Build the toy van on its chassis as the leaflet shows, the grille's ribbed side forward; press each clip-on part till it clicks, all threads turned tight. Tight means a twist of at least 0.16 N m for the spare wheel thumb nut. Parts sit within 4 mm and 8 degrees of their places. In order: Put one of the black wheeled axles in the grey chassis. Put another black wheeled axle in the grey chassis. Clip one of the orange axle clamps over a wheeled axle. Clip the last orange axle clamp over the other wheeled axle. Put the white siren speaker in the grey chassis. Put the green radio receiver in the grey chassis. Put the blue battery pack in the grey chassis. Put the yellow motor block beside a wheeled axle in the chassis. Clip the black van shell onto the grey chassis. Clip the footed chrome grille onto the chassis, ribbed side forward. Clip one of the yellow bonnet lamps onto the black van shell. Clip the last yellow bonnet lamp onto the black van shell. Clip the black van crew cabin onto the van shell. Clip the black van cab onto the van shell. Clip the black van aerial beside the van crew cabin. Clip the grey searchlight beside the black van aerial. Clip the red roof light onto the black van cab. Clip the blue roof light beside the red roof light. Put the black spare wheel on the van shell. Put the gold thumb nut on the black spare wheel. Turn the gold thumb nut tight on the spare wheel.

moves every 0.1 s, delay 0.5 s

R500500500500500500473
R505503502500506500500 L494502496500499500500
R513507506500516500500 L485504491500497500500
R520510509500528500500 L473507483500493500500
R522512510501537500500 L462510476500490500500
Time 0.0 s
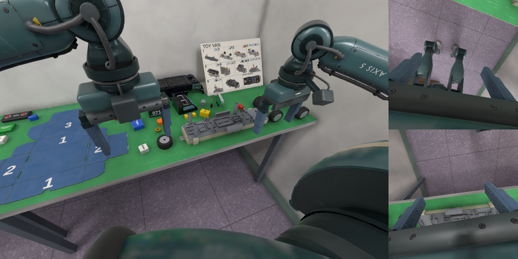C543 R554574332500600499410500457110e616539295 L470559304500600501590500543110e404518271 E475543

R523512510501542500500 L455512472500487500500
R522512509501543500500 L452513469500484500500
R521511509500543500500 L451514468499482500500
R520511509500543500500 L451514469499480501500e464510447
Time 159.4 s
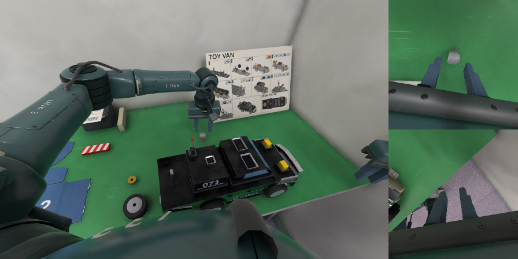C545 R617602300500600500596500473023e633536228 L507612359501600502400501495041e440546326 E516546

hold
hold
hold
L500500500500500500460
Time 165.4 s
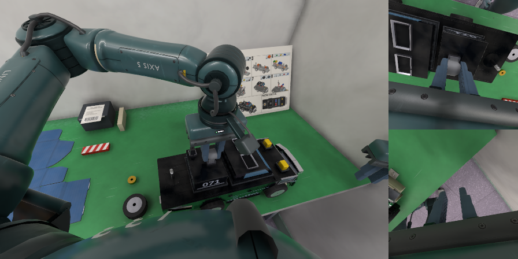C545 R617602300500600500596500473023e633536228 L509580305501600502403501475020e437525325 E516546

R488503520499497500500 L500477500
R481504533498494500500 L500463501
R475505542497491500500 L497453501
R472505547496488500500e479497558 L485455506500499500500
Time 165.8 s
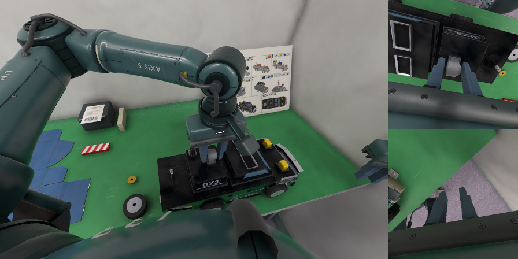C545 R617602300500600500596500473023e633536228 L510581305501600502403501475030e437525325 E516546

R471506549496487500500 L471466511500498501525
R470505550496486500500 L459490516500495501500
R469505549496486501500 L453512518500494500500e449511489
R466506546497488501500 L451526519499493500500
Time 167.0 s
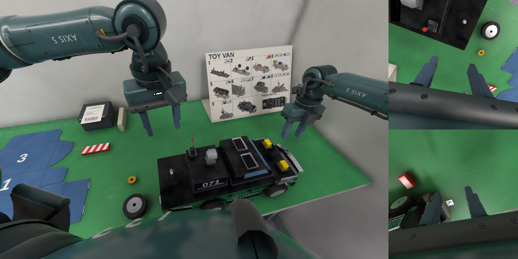C546 R580608346501599486599501516042e597539284 L475571318501600501408501460055e398527309 E516546

R495516500 L471520511500497501500
R500510500 L482518507500498500500
L493515503
L498509501
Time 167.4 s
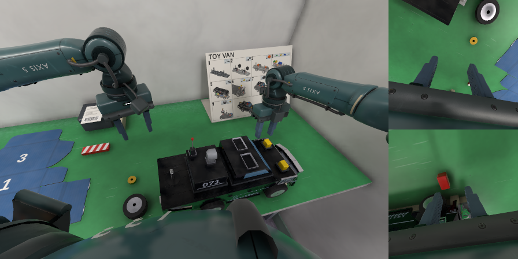C546 R560611347504599483596501528042e587543289 L455582325501600501413501450055e384535295 E516546

hold
hold
hold
R502508497
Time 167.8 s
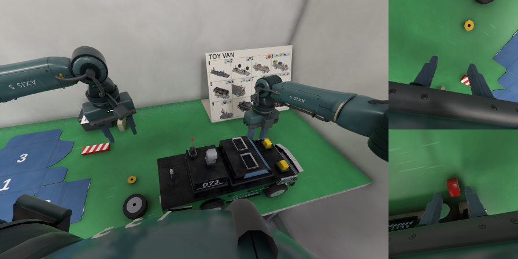C545 R557617347504598483596501529042e585545290 L444591329501600500416501446055e379537290 E516546

R503516494
R502519494499499500500
R501515497
R500508499500500500500
hold
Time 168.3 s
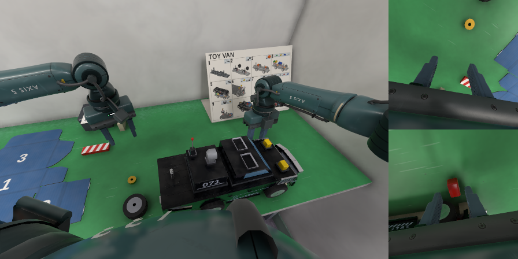C545 R557617347504599483596501529042e586545290 L443592330501600500416501446055e379537290 E516546

hold
R500500500500500500460
R500500500500500500460
R500500500500500500460
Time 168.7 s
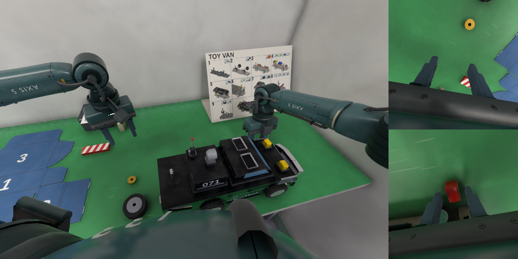C545 R558624345504598482596501530042e586548289 L443592329501600500416501446055e379537290 E516546

R500500500500500500467
hold
hold
hold
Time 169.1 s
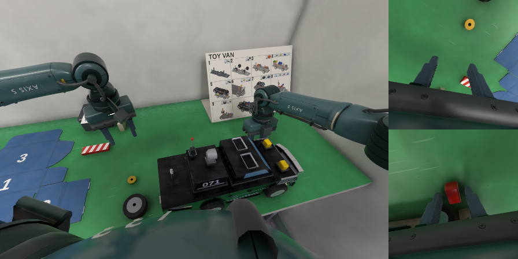C545 R558624345504598483596501529038e586548289 L443592330501600500416501446055e379537290 E516546

hold
R500490502
R499478504
R499466504
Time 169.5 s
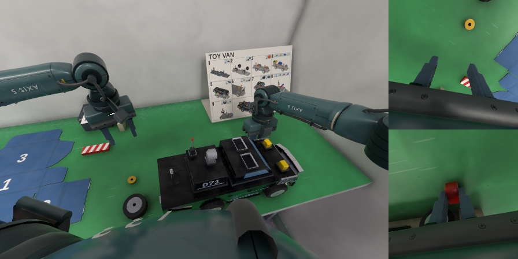C545 R558624345504598483596501529021e586548289 L443592330501600500416501446055e379537290 E516546

R499459502
R500451501
R500445500
R500441499
R499441498
R494445491
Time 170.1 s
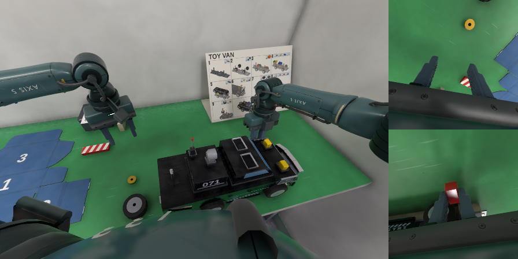C545 R558614346504598483596501529021e587542289 L443592329501600500416501446055e379537290 E516546

R488451480
R481468466500501500500
R474484456500502500500
R471497450499502500500e516490488
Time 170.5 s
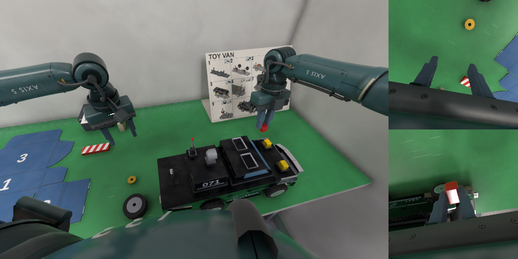C545 R558590346504598483596501529021e589530288 L443592330501600500416501446055e379537290 E516546

R470502449499502501500
R470504449499502501500 L500500500
R472504452
R475505459499501500500
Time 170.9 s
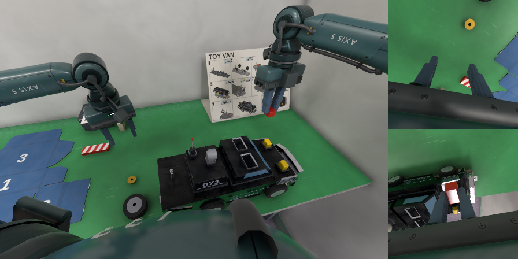C545 R552573336505599484596500529021e595522284 L443592330501600500416501446055e379537290 E516546

R480507467
R487510480499501501500
R494512491
R498509497
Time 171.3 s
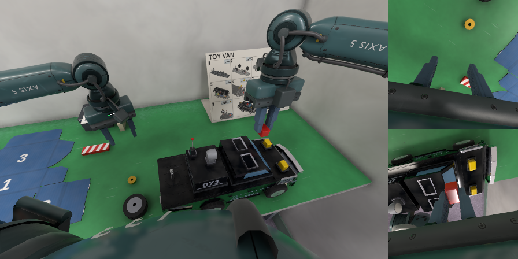C545 R540573314505598483596500526021e599519280 L443592330501600500416501446055e379537290 E516546

hold
hold
hold
R501503501501501500500
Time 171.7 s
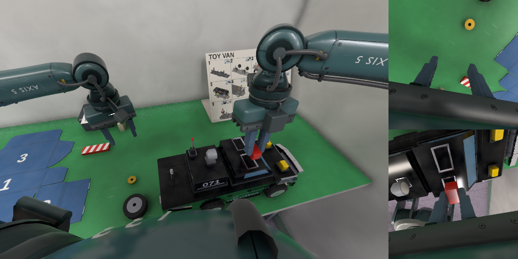C545 R533576302504598482597500525021e599520280 L443592330501600500416501446055e379537290 E516546

R501505501
R500508500
R499508499
R500506499
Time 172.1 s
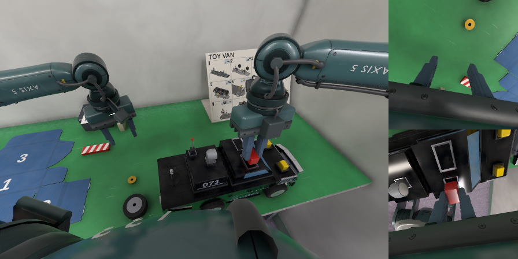C545 R533578302504598482597501525021e599521281 L443592330501600500416501446055e379537290 E516546

R500503500
hold
hold
R500505500
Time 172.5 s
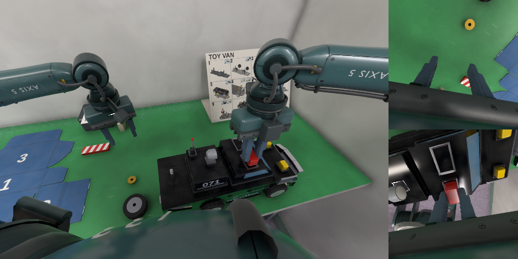C545 R533580302504598483597500524021e599522281 L443592330501600500416501446055e379537290 E516546

R500510501
R500514501
R500517501
hold
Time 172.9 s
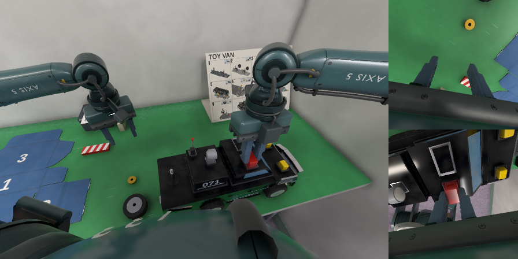C545 R533581302504598482597501524021e599522281 L443592330501600500416501446055e379537290 E516546

R501518501
hold
hold
R500512501
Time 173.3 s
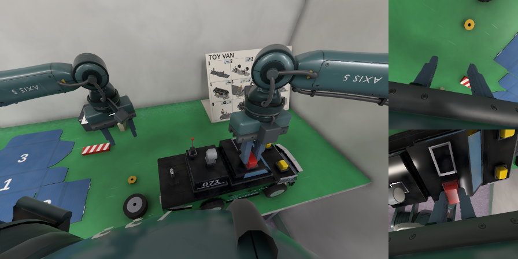C545 R533582302504598482597500524021e599523282 L444592330501600501416501446055e380537290 E516546

R500508501
R500504501
R500502501
R500501501
R500501501501500500510
hold
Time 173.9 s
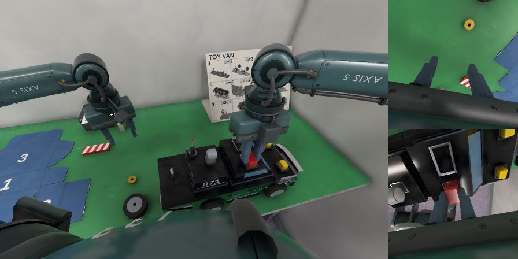C545 R533581302504598482597500524021e599523281 L443592330501600501416501446055e379537290 E516546

hold
R500500500500500500500
R500498500 L498500500
R500491500 L489502503
R500481500 L478503506
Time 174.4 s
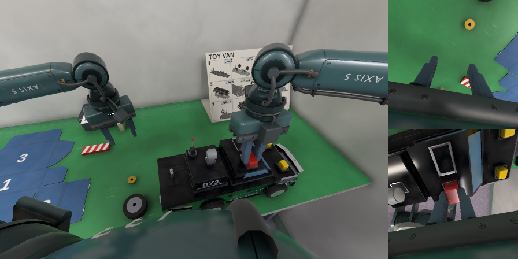C545 R533581302504598482597500524026e599523281 L443592330501600500416501446055e379537290 E516546

R502469498 L464505510
R506464495 L452506513
R519479487502503501500 L445507515
R532501478505505501500e535498469 L444507515
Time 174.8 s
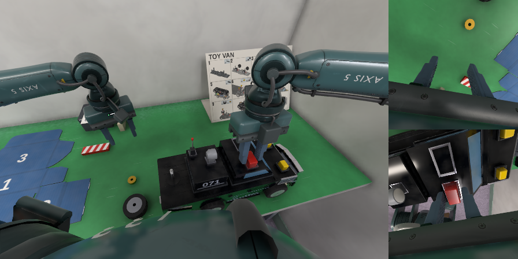C545 R533581302504598482597500524031e599522281 L443592330501600500415501447055e379537288 E516546

R540515474507507501500 L444507515500500501500
R540519474507507501500 L443507516
R537520475506507501500 L443507516
R534518477506506500500 L443507516
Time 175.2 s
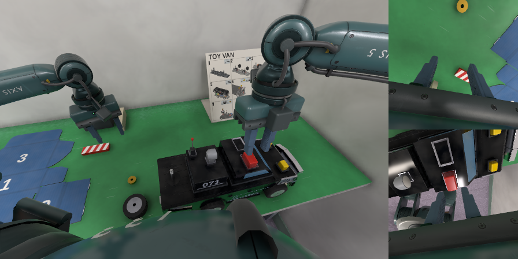C545 R535568300504599483597500524031e603517276 L426594334501600500416501446055e374538278 E516546

R530515480505505500500 L444507515
R524513484503503500500 L447507515
R517509488502502500500 L454506514
R511506492 L462505512
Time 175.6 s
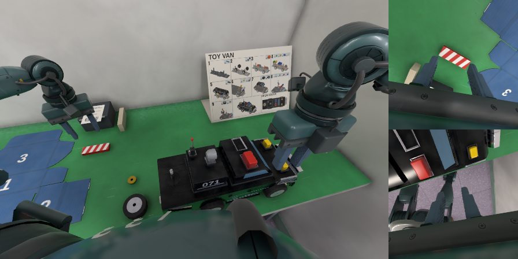C545 R551575290501600493599500514031e620521259 L401597341500600500416500446055e371538272 E516546

R506503496 L473503508
L483502506
L492501504
hold
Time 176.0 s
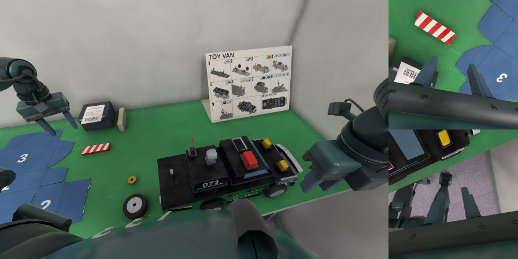C545 R563581282500600499600500508031e628526244 L378600347500600500416500446055e371538273 E516546

L500500500
hold
hold
B498503500
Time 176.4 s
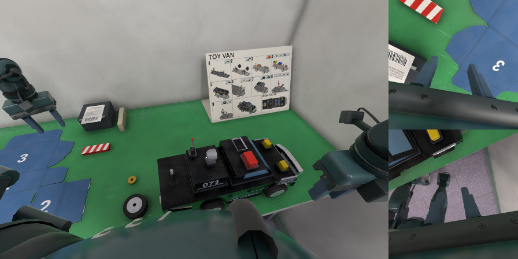C545 R565582280500600500600500507031e629527241 L367601349500600500416500446055e372538275 E516546

B495508501
B492515501
B489520501
B486525502
B483529502
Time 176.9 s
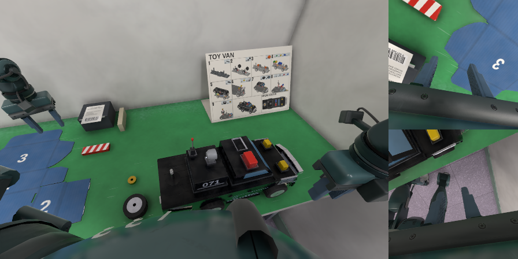C545 R565582280500600500600500507031e629527241 L367601350500600500416500446055e372538275 E516546

B481533502
B480535502
B479536503
B479536503
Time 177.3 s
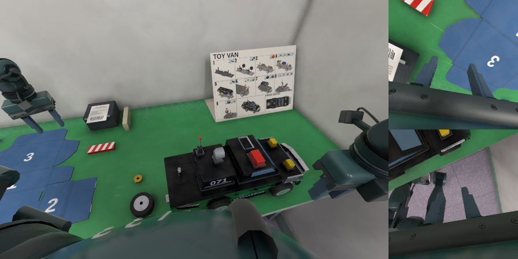C546 R565582280500600500600500507031e627527241 L367601350499600500416500446055e371538274 E516546

B479535502
B481534502
B482531502
B485527502
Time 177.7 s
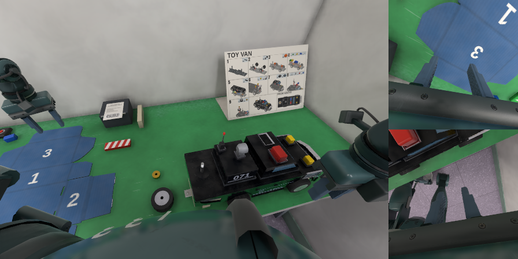C545 R565582280500600500600500507031e627527241 L367601350500600500416500446055e370538274 E516546

B487522502
B490517501
B493512501
hold
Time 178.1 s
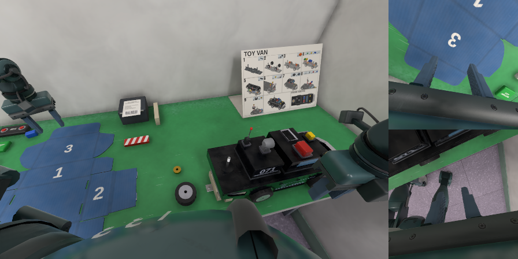C545 R565582280500600500600500507031e627527241 L367601350500600500416500446055e371538274 E516546

hold
hold
hold
hold
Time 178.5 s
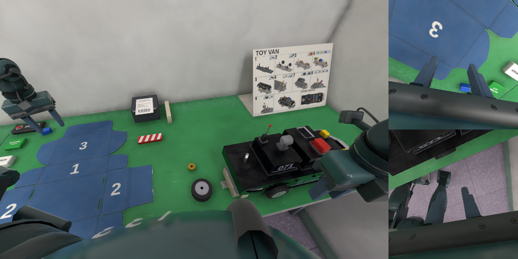C545 R565582280500600500600500507031e629527241 L367601350500600500416500446055e372538275 E516546

hold
hold
L493504504502500501500
L483509509506500503500
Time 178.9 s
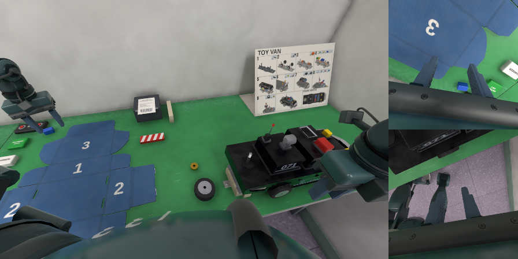C546 R565582280500600500600500507031e629527241 L367601350500600500416500446055e372538275 E516546

L473515515511500507500
L465518519516500510500
L462519521519501512500
L461518521520501513500
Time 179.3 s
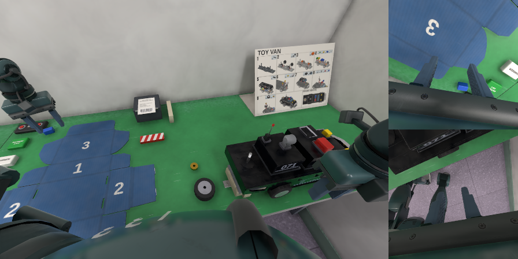C545 R565582280500600500600500507031e629527241 L366602350499600502416500447055e372539275 E516546

L466515519517500511500
L473513515513500508500
L481509511509500505500
L487506507505500503500
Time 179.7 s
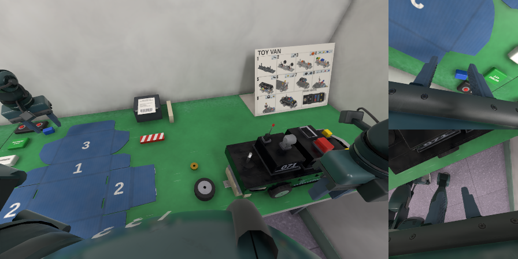C545 R565582280500600500600500507031e629527241 L353609357486597522415500447055e372539273 E516546

hold
L498501501
hold
hold
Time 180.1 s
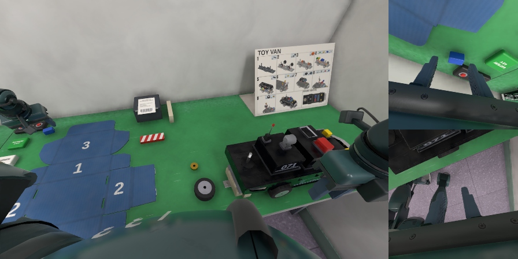C546 R565582280500600500600500507031e629527241 L341614364475588540415499447055e372540274 E516546

R506492498500503500500 L499500499
R513483496500506500500
R521473493500512500500 L499500499
R526467491500516500500
R525467491500516500500
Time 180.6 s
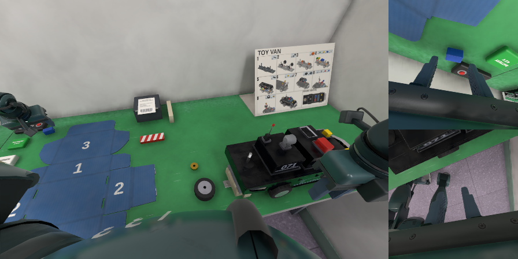C545 R565582280500600500600500507031e629527241 L339615365474587541415499447055e372540275 E516546

R521472493500514500500
R515480495500509500500
R510487497499505500500
R505494498
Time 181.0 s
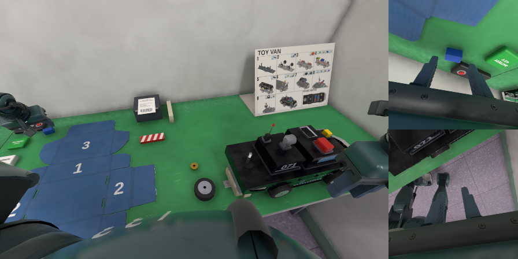C545 R573571278500600500600500491031e631526232 L339615365474587541415499447055e372540274 E516546

R502498500
hold
hold
L497509504
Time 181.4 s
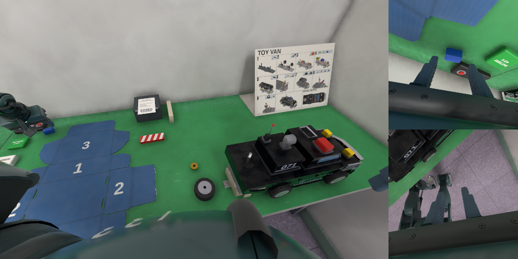C545 R580562276500600500597500477031e632526225 L339615365474587541415499447055e372540275 E516546

L495518508
L495520508
L496515507
L498508504
hold
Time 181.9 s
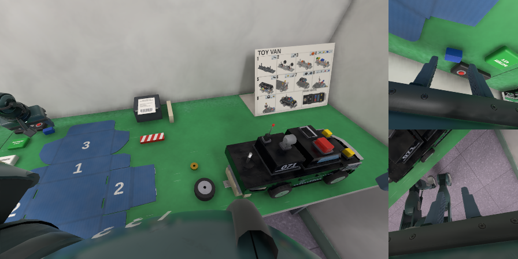C545 R580562276500600500597500477031e632525225 L339615365474587541415499447055e373541276 E516546

hold
L500500500500501500460
L500500500500501500460
L500500500500500500460
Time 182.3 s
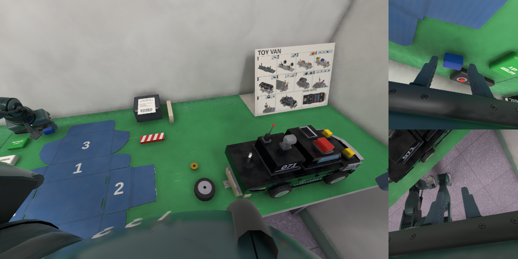C545 R580562276500600500597500477031e632525225 L337622368474587541415499447055e375544281 E516546

L500500500500499500460
L500500500500500500463
hold
hold
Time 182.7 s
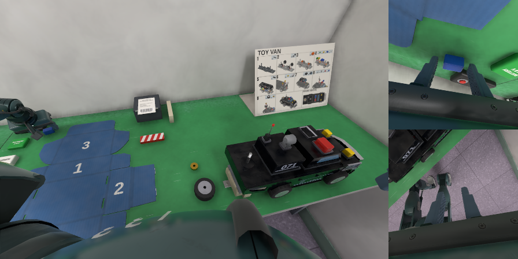C545 R580562276500600500597500477031e632525225 L336623368474587541415499448046e375544281 E516546

hold
L502490496
L506480492
L510473490
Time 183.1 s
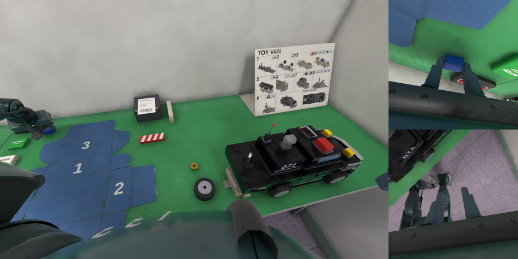C545 R580562276500600500597500477031e632525225 L336623368474587541415499448034e375544281 E516546

L517473493500501500500
L534479496500504500500
L550486498500508500500
L558489499500510500500
L559490499500510500500
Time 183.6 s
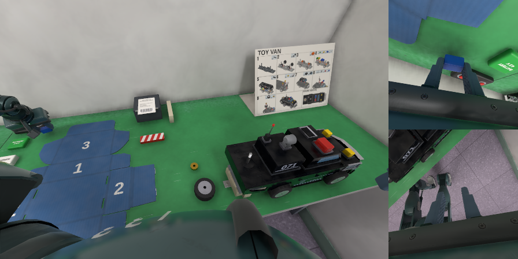C545 R580562276500600500597500477031e632525225 L339616365474587541415499448034e373541276 E516546

L559491499500511499500
L560490499499513499500
L560490499499514500500
L560490499500514500500
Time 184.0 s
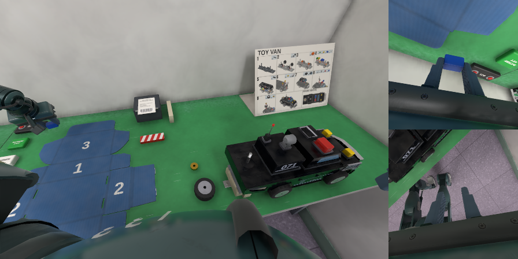C545 R580562276500600499597500477031e632525225 L357609364477587544410499456034e370538269 E516546

L560491499500515500500
L560490499500516499500
L560490499500516499500
L560490499500516500500
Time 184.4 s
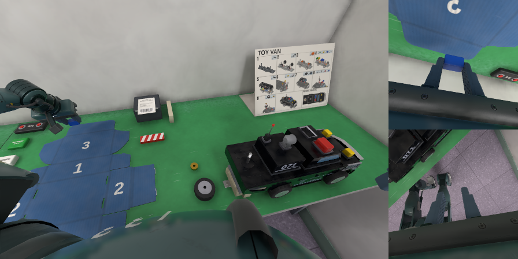C545 R580562276500600499597500477031e632525225 L383604364486587547404499473034e370537269 E516546

L560490499500516500500e509504524
L560490498499516500500e511502526
L560490498500516500500e513502529
L560490498500517500500e516501530
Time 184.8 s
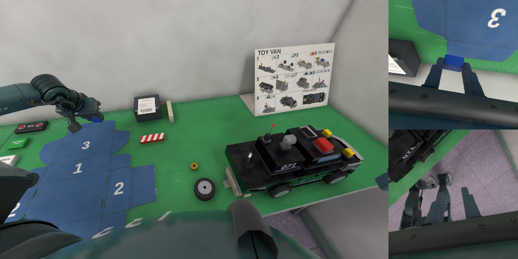C545 R580562276500600500597500477031e632525225 L409600364497587549400499495034e372539274 E516546

L560489498500516499500e520503531
L560490498499516499500e523502533
L559491498500515500500
L559489498500515500500
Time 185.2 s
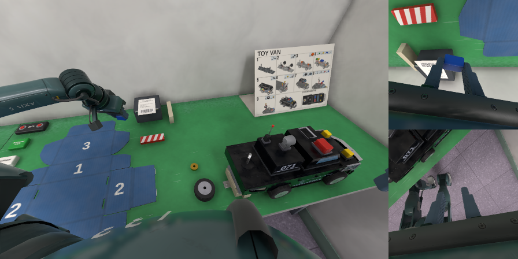C545 R580562276500600500597500477031e632526225 L434596363508587548402498519034e377541285 E516546

L560489498500514499500
L560490498500513499500
L559490498500512500500e538497530
L559489497500512500500e541494528
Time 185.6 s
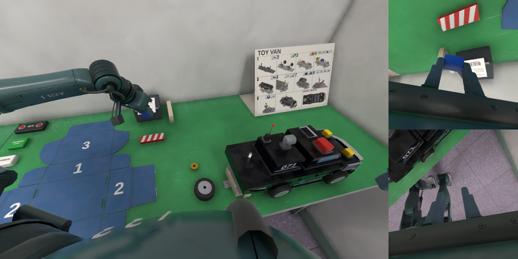C545 R580562276500600500597500477031e632525225 L460591363519587545409499541034e386541298 E516546

L559489496500511500500
L559490493500510499500
L558490490500508499500
L557490487500508500500
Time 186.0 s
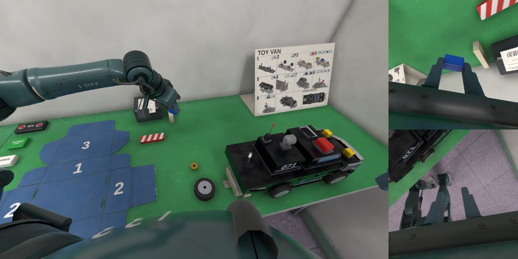C546 R580562276500600500597500477031e632525225 L485587362527588540419499558034e401541312 E516546

L556489484500510500500
L556489480500512499500
L555490477501513499500
L554490475501514500500e544493503
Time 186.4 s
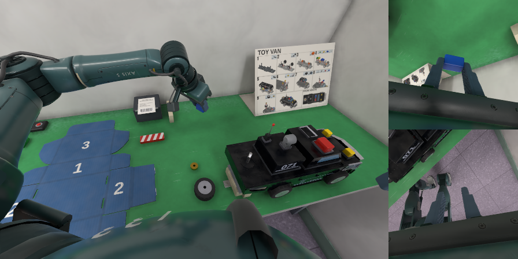C546 R580561276500600500597500477031e632525225 L511582359533588535428499569034e420539322 E516546

L554490475500515500500e546491499
L554490475500516499500
L554491475500515499500
L554489475500514499500
